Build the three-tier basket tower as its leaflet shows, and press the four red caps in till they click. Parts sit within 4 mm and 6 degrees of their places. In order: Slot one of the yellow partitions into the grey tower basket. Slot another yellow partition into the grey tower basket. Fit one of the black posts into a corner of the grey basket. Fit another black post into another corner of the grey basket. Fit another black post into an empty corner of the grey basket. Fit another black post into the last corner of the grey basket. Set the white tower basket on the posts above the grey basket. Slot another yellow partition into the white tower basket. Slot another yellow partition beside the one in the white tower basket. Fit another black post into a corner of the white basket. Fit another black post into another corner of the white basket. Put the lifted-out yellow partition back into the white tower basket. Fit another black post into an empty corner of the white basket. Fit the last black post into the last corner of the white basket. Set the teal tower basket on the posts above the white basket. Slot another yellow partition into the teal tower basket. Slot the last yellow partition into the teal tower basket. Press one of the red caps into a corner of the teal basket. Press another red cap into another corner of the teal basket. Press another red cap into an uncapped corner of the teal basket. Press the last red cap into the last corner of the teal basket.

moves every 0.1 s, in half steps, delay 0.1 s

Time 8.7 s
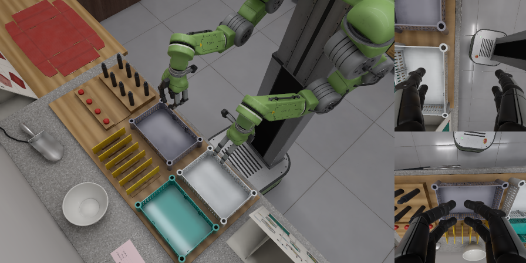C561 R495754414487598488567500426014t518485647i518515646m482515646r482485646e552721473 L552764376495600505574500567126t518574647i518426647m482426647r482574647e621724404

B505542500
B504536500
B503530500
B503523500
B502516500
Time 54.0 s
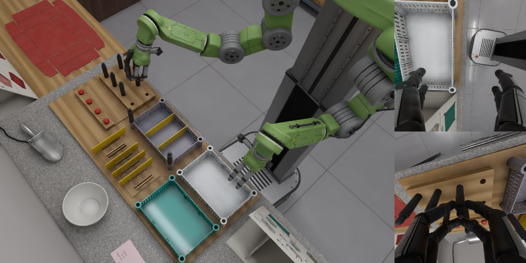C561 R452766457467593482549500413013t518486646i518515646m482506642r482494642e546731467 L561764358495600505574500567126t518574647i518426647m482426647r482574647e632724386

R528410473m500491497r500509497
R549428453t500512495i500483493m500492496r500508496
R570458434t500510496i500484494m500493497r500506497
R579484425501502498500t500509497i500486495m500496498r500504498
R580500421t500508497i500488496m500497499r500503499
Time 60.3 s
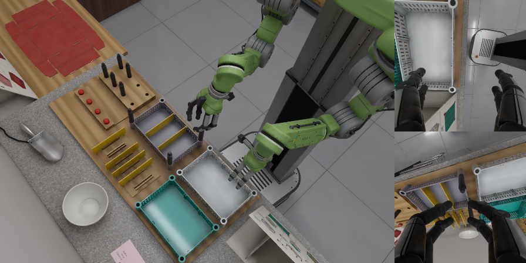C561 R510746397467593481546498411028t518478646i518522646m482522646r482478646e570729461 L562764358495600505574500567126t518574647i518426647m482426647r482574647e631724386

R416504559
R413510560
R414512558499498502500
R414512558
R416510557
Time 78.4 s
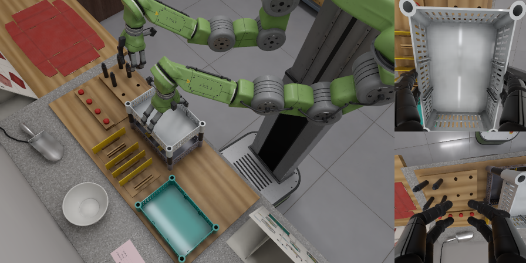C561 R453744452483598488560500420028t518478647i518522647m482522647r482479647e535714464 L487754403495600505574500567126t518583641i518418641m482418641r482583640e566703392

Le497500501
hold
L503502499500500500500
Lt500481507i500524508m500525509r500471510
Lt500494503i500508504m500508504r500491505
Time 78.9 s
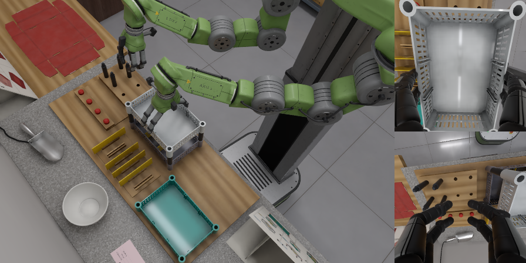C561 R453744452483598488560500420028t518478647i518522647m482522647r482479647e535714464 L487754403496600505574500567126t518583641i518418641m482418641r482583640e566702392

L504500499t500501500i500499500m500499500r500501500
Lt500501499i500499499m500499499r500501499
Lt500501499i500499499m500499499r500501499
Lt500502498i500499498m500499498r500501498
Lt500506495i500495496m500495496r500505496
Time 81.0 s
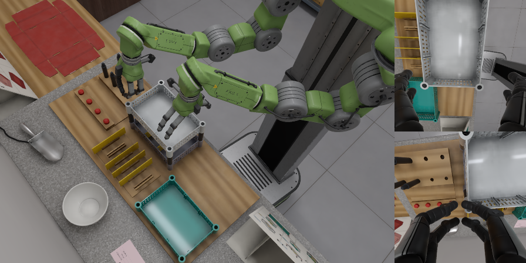C561 R455742414485598488562500422003t518489645i518509644m482509644r482492644e531711449 L509742390494600505574501567126t518591634i518408635m482409635r482592635e586704386

R507502395 L589538447
R505500392499498502500 L591538447
R507502393499496502500 L593536448
R509506394 L593538446
R509512396497498501500 L591538445
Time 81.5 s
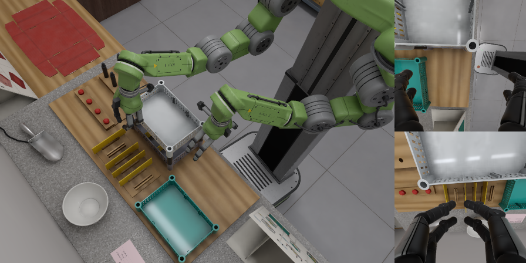C561 R457744382485598488564501423014t518485647i518515646m482515647r482486647e526708433 L535753374494600505574501567126t518591634i518408635m482409635r482592635e609714382

R507526399497498501500 L591538445
R505540407497496501500 L591538447
R504562422 L587536451
R503578438497498501500 L581534453
R503590459497498501500 L564528464
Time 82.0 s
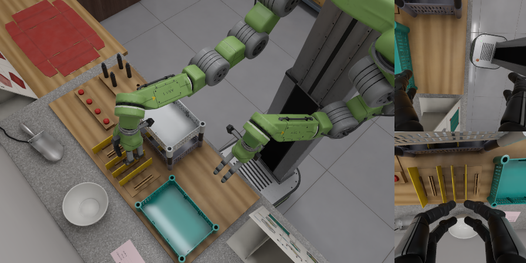C561 R458758361486598488565501424014t518485647i518515646m482515647r482486647e523707420 L556761361494600505574501567126t518591634i518408635m482409635r482592635e628721385

R501590477497498501500 L545518477
R501574492497498501500 L526510490
R500550500497498501500 L511504497
R501526504
R501508504
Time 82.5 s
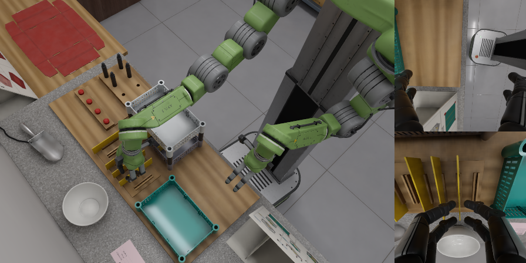C561 R458775357486598488567500425014t518485647i518515646m482515647r482486647e523711418 L562764357495600505574500567126t518591634i518408635m482409635r482592635e632722386

hold
hold
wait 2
L499500502
R499498504 L499500504
Le485530493
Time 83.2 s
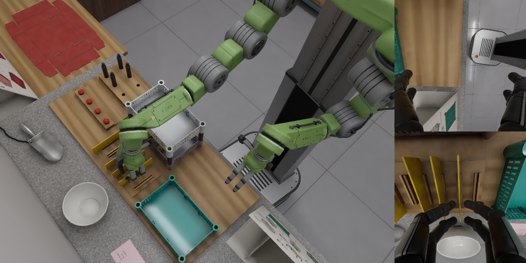C561 R457775357486598487567500425014t518485647i518515646m482515647r482486647e523711418 L561764358495600505574500567126t518591634i518408635m482409635r482592635e632722386

R501498503 L501500503
Le485530493
Le485530493
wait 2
R501512503
R501528503
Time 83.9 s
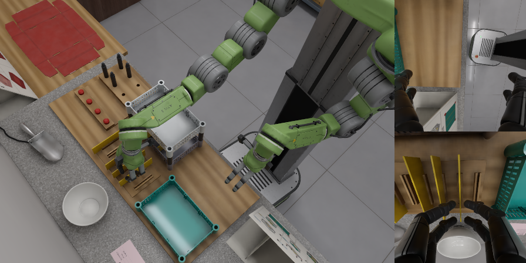C561 R457777357486598487567500425014t518485647i518515646m482515647r482486647e523711418 L562764358495600505574500567126t518591634i518408635m482409635r482592635e632722386

R501532503
R502526501
R502514501
hold
hold
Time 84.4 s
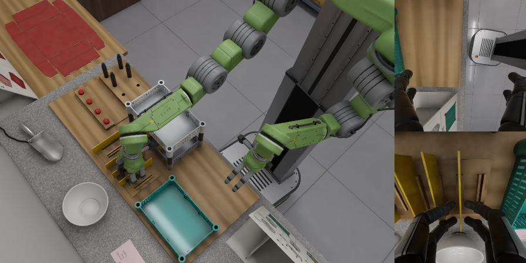C561 R457782357486598487567500425014t518485647i518515646m482515647r482486647e522712418 L561764358495600505574500567126t518591634i518408635m482409635r482592635e632722386

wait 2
Rt500503500i500498500m500497500r500503500
Rt500505500i500496500m500495500r500506500
Rt500505500i500496500m500494500
Rt500505500i500496500m500494500r500506500
Rt500505500i500496500m500494500r500506500
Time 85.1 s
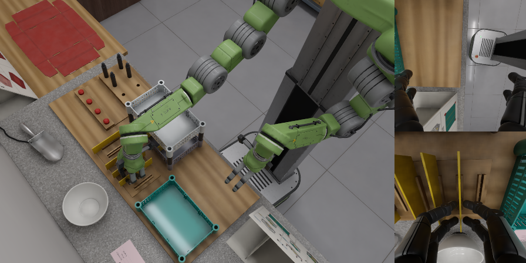C561 R457782357486598487567500425006t518490647i518511646m482510647r482491647e522712418 L561764358495600505574500567126t518591634i518408635m482409635r482592635e632722386

Rt500505500i500496500m500494500
R503494503t500501500i500495500m500499499r500501499
R503474503t500506497i500492497m500489495r500511495
R501446503t500518490i500476486m500473484r500527484
R501420503t500528482i500464474m500461472r500539472
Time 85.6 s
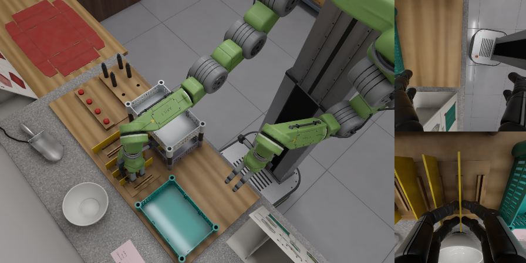C561 R457778357485598487567500425000t518493647i518508647m482508647r482493647e523712419 L561764358496600505574500567126t518591634i518408635m482409635r482592635e632722386

R501404503t500529480i500462471m500458468r500542468
R502394501m500459469
R504394501r500540469
R505392504t501528482
R509396511
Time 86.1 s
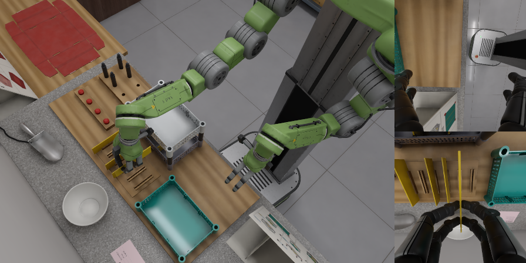C561 R458752358485598487567500425000t518495646i518507646m482507646r482495646e522703418 L562764358495600505574500567126t518591634i518408635m482409635r482592635e632722386

R527416532
R548440553
R563470571
R571494580
R572506582 L501498503500500500500
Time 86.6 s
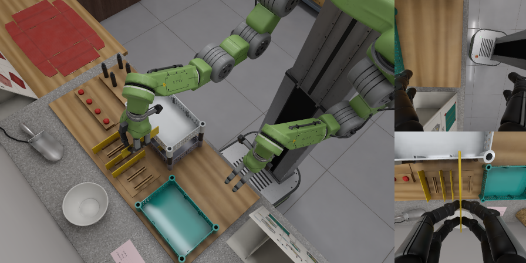C561 R471736372485598486567500425000t518495646i518507646m482507646r482495646e532707428 L562764358496600505574500567126t518591634i518408635m482409635r482592635e632722386

R569508579
R568510575e561516560 Le496502499
R564512569
R547518551
R530524531
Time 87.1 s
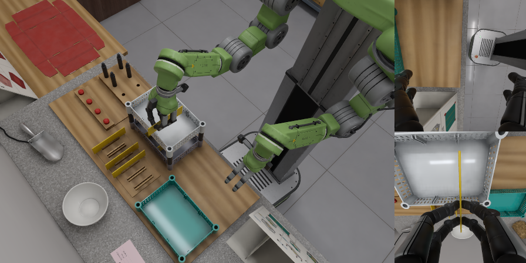C561 R487739390485598486567500425000t518495646i518507646m482507646r482495646e548714444 L562764358496600505574500567126t518591634i518408635m482409635r482592635e631722386

R512516514
hold
hold
hold
hold
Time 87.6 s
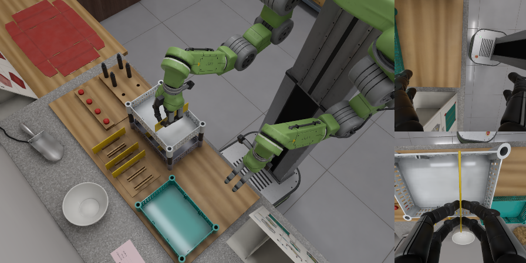C561 R488741392486598487567500425000t518495646i518507646m482507646r482495646e549715445 L561764358496600505574500567126t518591634i518408635m482409635r482592635e631722386

hold
R505500504
hold
hold
hold
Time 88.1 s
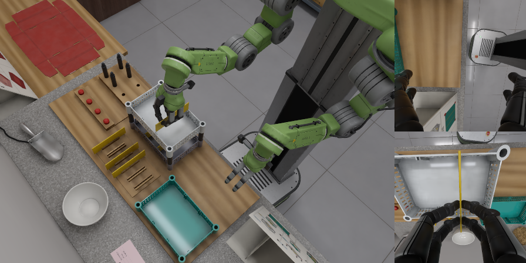C561 R489741392486598487567500425000t518495646i518507646m482507646r482495646e549715445 L561764358496600505574500567126t518591634i518408635m482409635r482592635e631722386

hold
R501498503499498497500
R501500503
R502502501
R502504501t500527482i500462471
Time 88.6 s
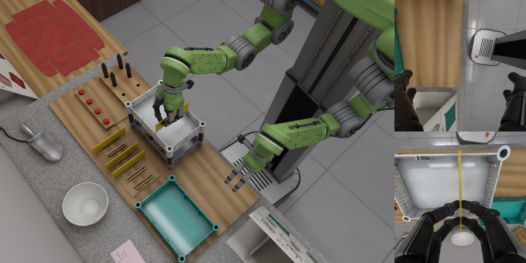C561 R489742392487598487567499426000t518495646i518507646m482507646r482495646e549715445 L561764358496600505574500567126t518591634i518408635m482409635r482592635e632722386

R502506501
R504508501
R504510501
hold
R501500503
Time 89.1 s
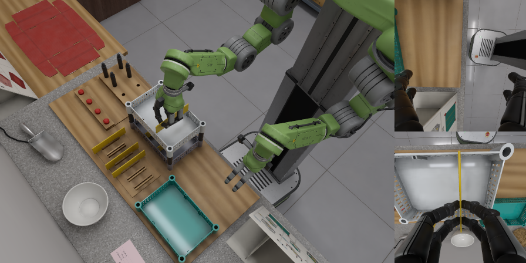C561 R489744392487598487567499426000t518495646i518507646m482507646r482495646e549717445 L561764358496600505574500567126t518591634i518408635m482409635r482592635e631722386

hold
hold
R502508501
R502516501
R502524501
R501526503
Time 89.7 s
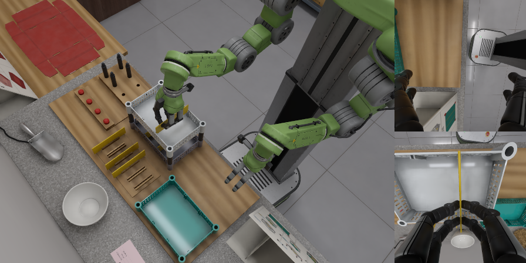C561 R489747392487598487567499426000t518495646i518507646m482507646r482495646e550719446 L561764358496600505574500567126t518591634i518408635m482409635r482592635e632722386

R503526503
R504524501
R502518501
R502514501
R501506503
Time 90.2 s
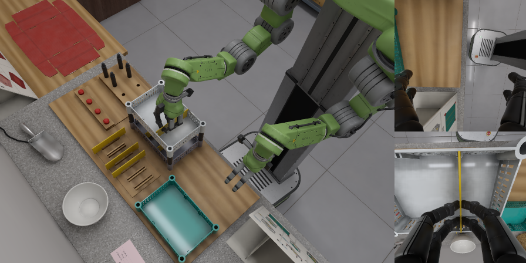C561 R489753392487598487567499426000t518495646i518507646m482507646r482495646e551723446 L561764358496600505574500567126t518591634i518408635m482409635r482592635e632722386

hold
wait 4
R500502500
hold
hold
hold
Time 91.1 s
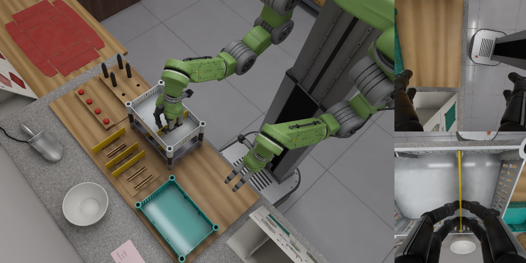C561 R489753392487598487567499426000t518495646i518507646m482507646r482495646e551723446 L561764358496600505574500567126t518591634i518408635m482409635r482592635e631722386

R501500503t500521488i501469480m501467479r501532480
R501498503t500507497i500488495m500488495r500512495
Rt500499500i500500501m500501500r500499500
Rt500499500i500501500
Rt500499499i500501499m500501499r500499499
Rt500498499i500502499m500501499r500499499
Rt500494500i500505500m500505500r500493500
Rt500493500i500507500m500507500r500491500
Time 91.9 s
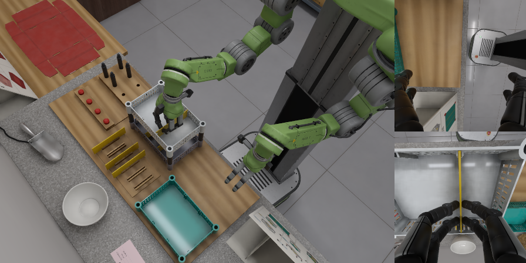C561 R489753392487598487567499426005t518490646i518511646m482511646r482491646e551723446 L561764358496600505574500567126t518591634i518408635m482409635r482592635e631722386

Rt500495501i500505500m500505500r500494500
Ri500502500m500502500
hold
R502494501
R502474501
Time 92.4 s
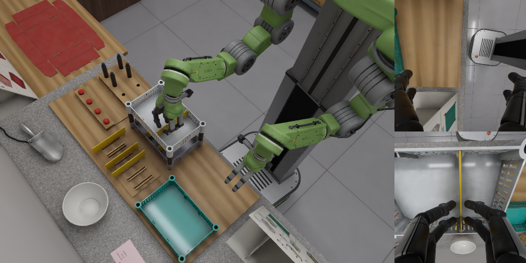C561 R489753392487598487567499426014t518485647i518516646m482515647r482485646e551723446 L561764358496600505574500567126t518591634i518408635m482409635r482592635e632722386

R500450500
R487432489
R469428477
R447460462
R428500449
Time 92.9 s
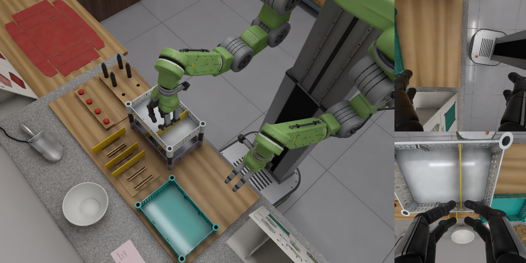C561 R480739386487598487567499426014t518485647i518515646m482515647r482485646e542712440 L562764358496600505574500567126t518591634i518408635m482409635r482592635e631722386

R419528444499502502500
R423538446e443496456
R428546449e452490461
R433554453
R440564458
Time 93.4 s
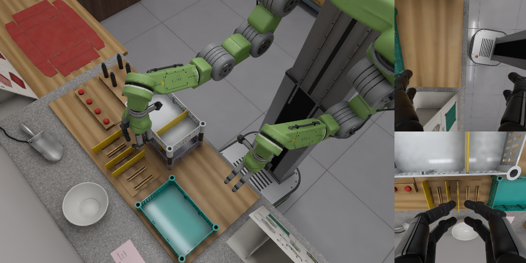C561 R459752371488599488567499426014t518485647i518515646m482515647r482485646e526709427 L561764358496600505574500567126t518591634i518408635m482409635r482592635e632723386

R447576462
R459586472499500504500 L502500501
R472588483
R488574492
R499552497
